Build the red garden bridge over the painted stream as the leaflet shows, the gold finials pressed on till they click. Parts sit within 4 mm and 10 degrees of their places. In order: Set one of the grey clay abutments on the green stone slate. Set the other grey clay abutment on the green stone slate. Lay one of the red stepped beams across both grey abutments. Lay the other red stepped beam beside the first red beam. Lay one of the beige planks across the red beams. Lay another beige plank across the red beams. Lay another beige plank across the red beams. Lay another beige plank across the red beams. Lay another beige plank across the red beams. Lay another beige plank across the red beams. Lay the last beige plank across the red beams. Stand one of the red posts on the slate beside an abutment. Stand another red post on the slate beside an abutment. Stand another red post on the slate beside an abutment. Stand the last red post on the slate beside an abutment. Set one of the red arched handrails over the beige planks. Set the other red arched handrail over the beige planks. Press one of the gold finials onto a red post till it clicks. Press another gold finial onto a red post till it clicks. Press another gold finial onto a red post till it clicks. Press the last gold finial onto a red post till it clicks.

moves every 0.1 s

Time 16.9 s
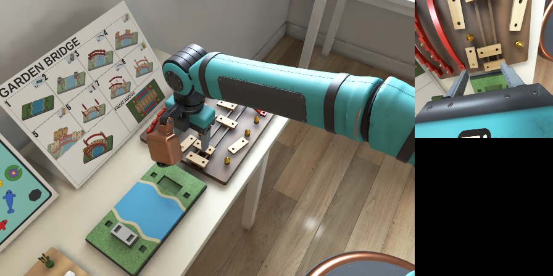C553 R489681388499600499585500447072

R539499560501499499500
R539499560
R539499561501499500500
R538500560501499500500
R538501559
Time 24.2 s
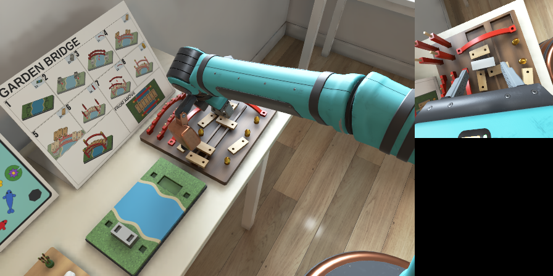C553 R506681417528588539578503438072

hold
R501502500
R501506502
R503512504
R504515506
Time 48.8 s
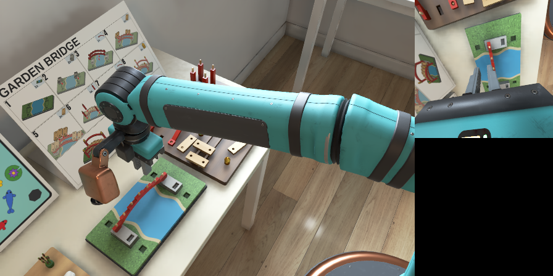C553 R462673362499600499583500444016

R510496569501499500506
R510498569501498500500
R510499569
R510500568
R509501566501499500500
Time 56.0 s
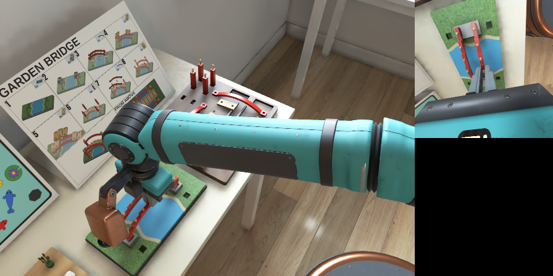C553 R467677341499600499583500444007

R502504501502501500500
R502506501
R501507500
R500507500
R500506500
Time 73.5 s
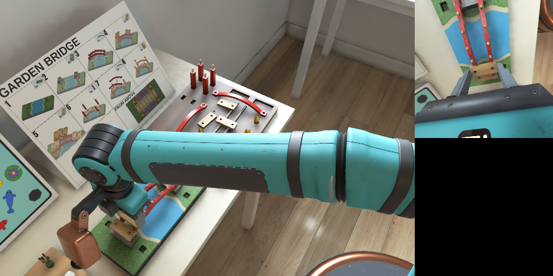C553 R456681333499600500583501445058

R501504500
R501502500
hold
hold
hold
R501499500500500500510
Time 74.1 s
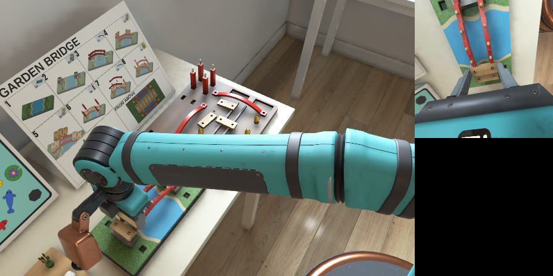C553 R456682333499600501583501445058

R501499500500500500509
hold
hold
R502494501
R503487502
R510480512
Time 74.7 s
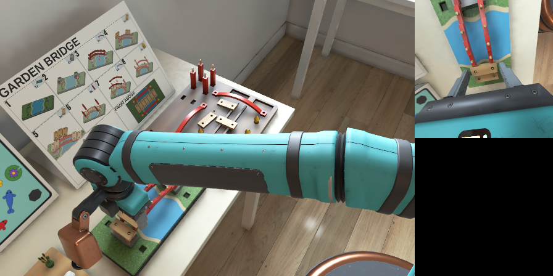C553 R456681334500600501583501445067

R522478528
R533481545500499500500
R541486555
R544490559
R545494560500499500500
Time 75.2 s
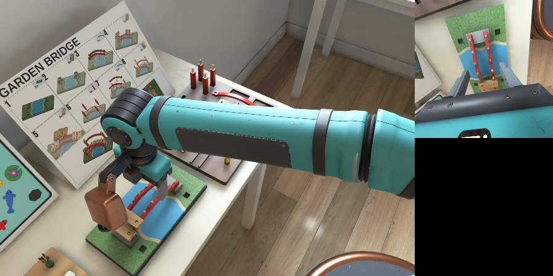C553 R468674350499600500584501446067

R545496560501499500505
R545498560501499500500
R545499560
R545500561501499499500
R545500561
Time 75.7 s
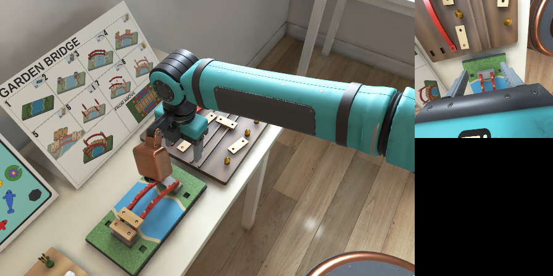C553 R486674375499600500585501447072

R545502560501499499500
R544504558501499500500
R542506556
R538509551501499500500
R534512545501499499500
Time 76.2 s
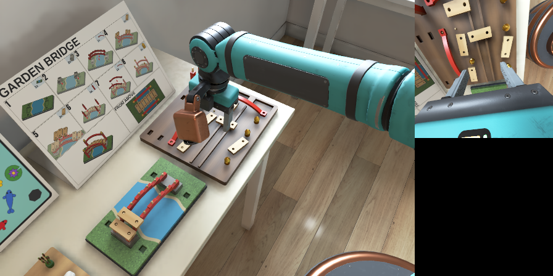C553 R503676399499600500585501448072

R528515537
R522519528
R514519518
R508518509
R503513503
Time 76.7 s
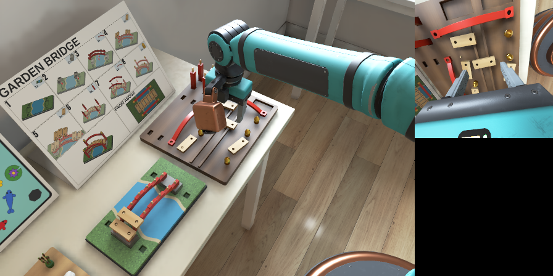C553 R511683411500600500586500449072

R501508500501500500500
hold
hold
R501499499
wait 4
R500498498
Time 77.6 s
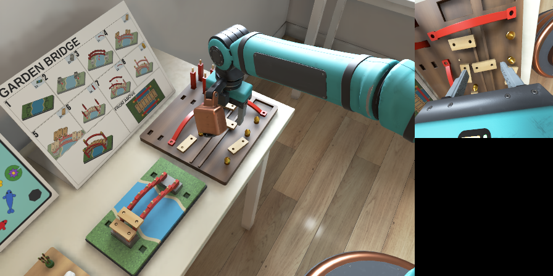C553 R511686411500600501586501449072

R500498497
hold
hold
hold
R501502499
R501505498
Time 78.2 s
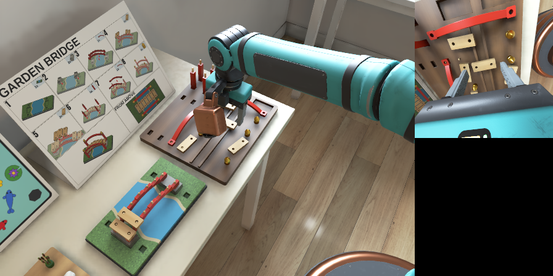C553 R511686411500600501586501449072

R501510498
R500512498500501500500
R500512499
R500509499
R500505499
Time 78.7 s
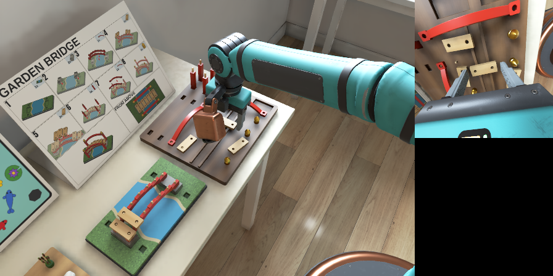C553 R511691410500600501585501448072

hold
hold
R501499499500500500474
hold
hold
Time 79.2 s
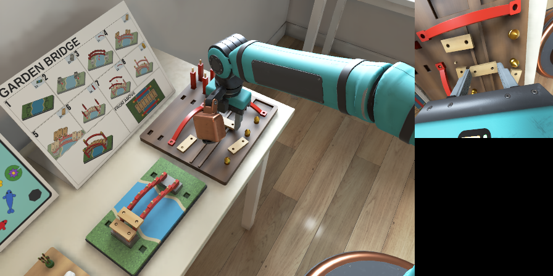C553 R511691410500600501585501448058

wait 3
R500492499
R499484497
R493472488
R485465478
R475465464
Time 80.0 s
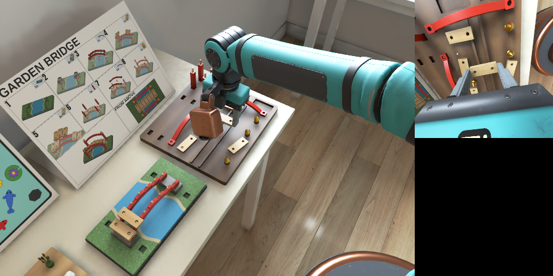C553 R508683406500600501585501448058

R467472455500501500500
R462480449
R460486446
R460490445499501501500
R460493444499502501500
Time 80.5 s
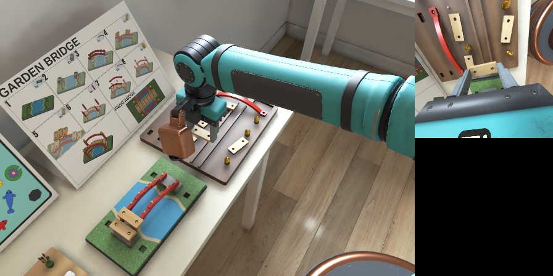C553 R493676386500600501585501447058

R462496447
R464498450
R467500455499501500500
R471502459
R475505465
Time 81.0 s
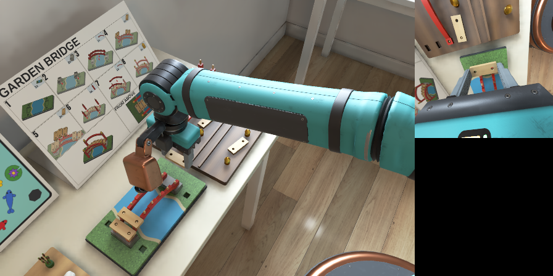C553 R479676367500600501583500445058

R480508472
R487510481
R493511490
R498509495
R500507498
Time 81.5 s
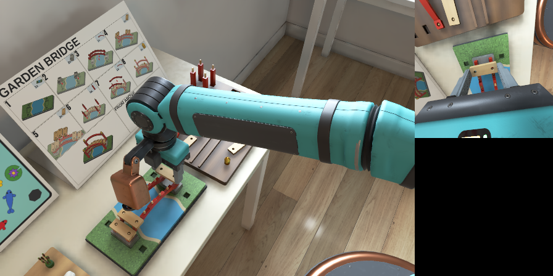C553 R475680361500600500584500445058

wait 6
R501499500
hold
hold
R501501500
R501504500500501500500
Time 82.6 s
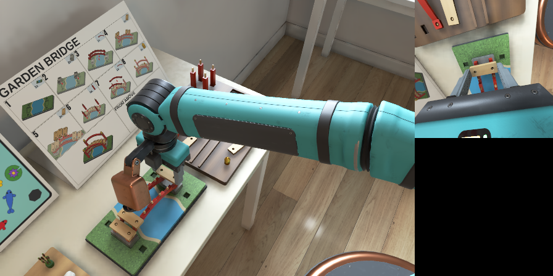C553 R475681361500600500584500445058

R501507500
R501508500
R501508500
R501507500
hold
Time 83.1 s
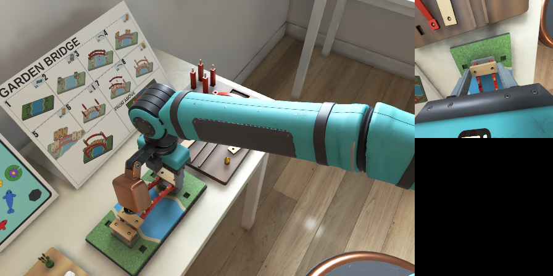C553 R475684361500600500583500444058

hold
hold
hold
R501499499500500500510
R501499499500500500509
hold
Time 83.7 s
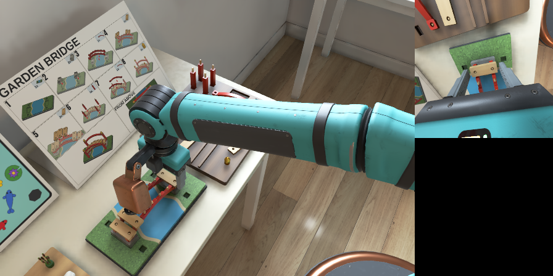C553 R475685361500600500583500444067

hold
R500495500
R501488501
R506482511
R515478527
R524481543499500498500
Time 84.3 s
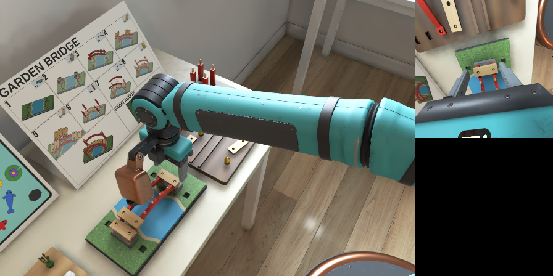C553 R477680365500600500583500444067

R531485554499500497500
R533492559498500496500
R534496561499500496500
R534498562499500496505
R535500562499500496500
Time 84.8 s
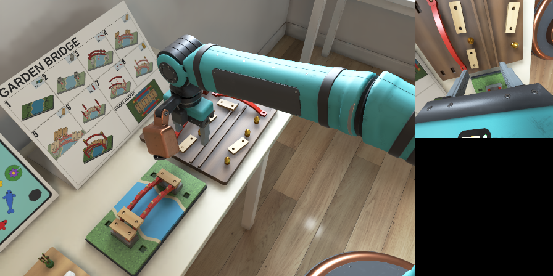C553 R490677390505600497583495444072

R535500561499500496500
R535502561498500496500
R533502559499500496500
R532503556499500496500
R529505551499500496500
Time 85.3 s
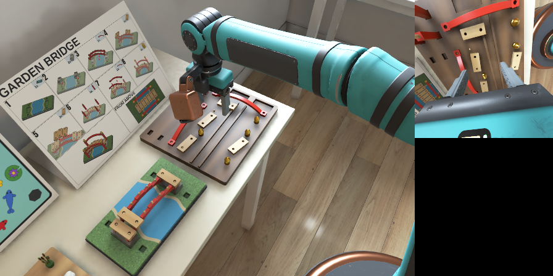C553 R503678414509599495583489445072

R527507545
R523510538500500497500
R519513530500500498500
R513514521
R508514512
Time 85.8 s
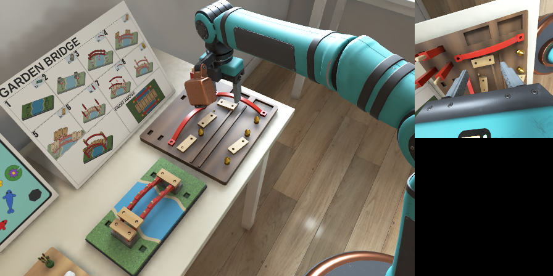C553 R511683429512599493582486445072

R504511504
R502508500
hold
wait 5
R500499498
hold
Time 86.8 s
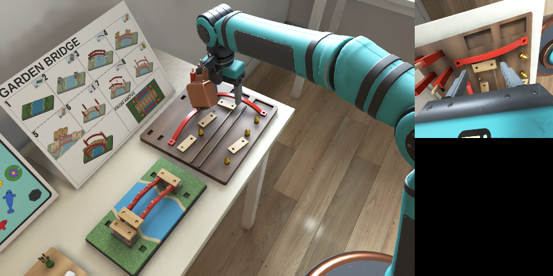C553 R511686429513599493582486445072

hold
R501501498
R501503498500499500500
R502508497
R502511497
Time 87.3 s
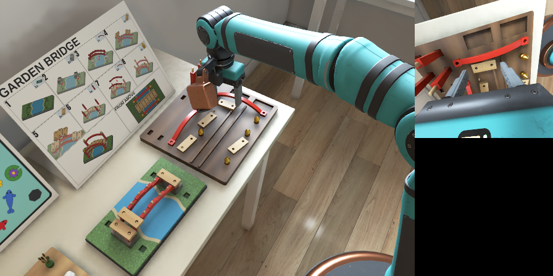C553 R511688429513599493583486445072

R502511497
R502509498
hold
hold
hold
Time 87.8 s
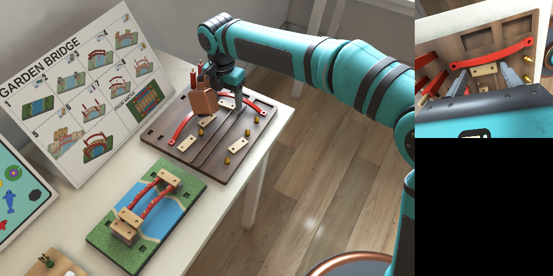C553 R512692428513599493583486446072

R501498499500500500474
hold
hold
R500499499
hold
hold
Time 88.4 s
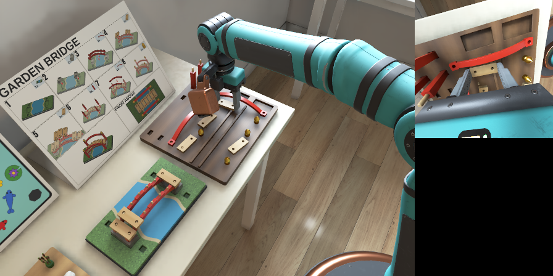C553 R512692429513599493583486446058

R500492499
R498483497
R492471488501500501500
R485464476
R478464462501500502500
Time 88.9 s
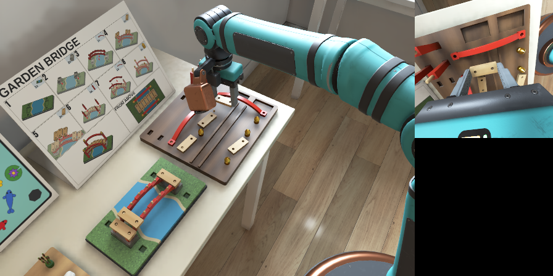C553 R509683424512599494583487445058

R473469451502500503500
R469477444
R467483441502500504500
R467487440
R467490439501500504500
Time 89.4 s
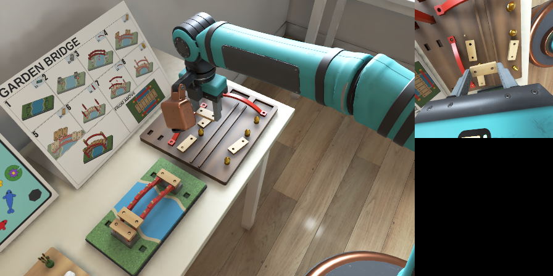C553 R496675402508600497583491445058

R466492438501500504500
R466493438501500504500
R466495438501500504500
R467495440501500504500
R469497442501500504500
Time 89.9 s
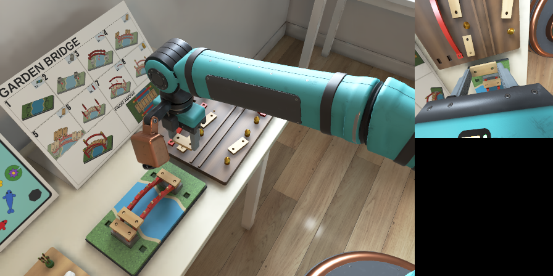C553 R483673377504600499583497445058

R471498446501500504500
R474500452501500503500
R477502458
R481505465
R485508472500500501500
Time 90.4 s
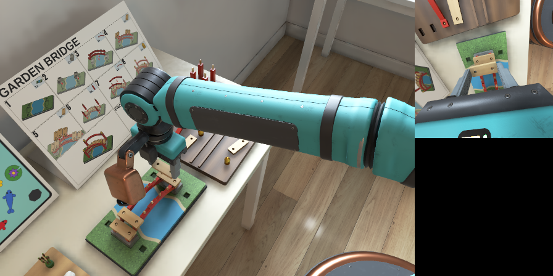C553 R473674359501600501583500445058

R491510481
R496510490
R499508496
R500505499
hold
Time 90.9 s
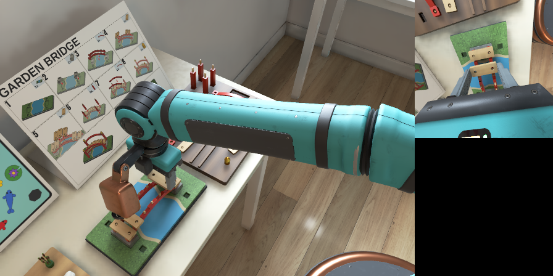C553 R471678355500600501583500445058

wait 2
R501499500
hold
R501499501
hold
R502499501
hold
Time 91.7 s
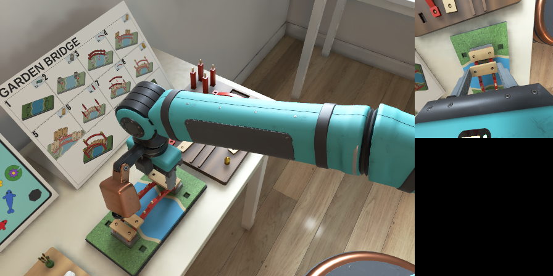C553 R471678356500600501583500445058

hold
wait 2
R500502499
R501504498
R501507498
R501508499
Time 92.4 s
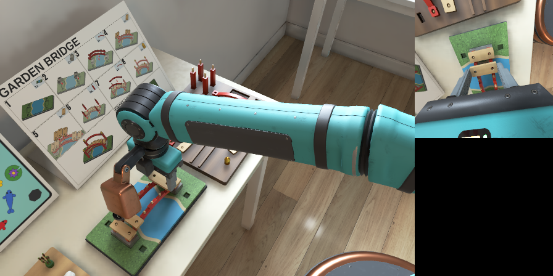C553 R471679355500600501583500445058

R501508500
R501507500
R501504500
R501503500
hold
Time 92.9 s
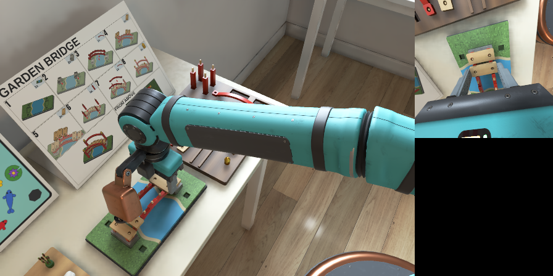C553 R471682355500600500583500445058

hold
hold
R501499500500501500510
R501499500500501500509
hold
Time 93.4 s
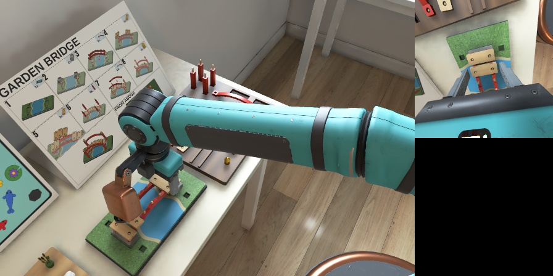C553 R471682356500600500583500444068

hold
R501497499
R502490500
R505483503
R519479513500501501500
R535480525500504501500
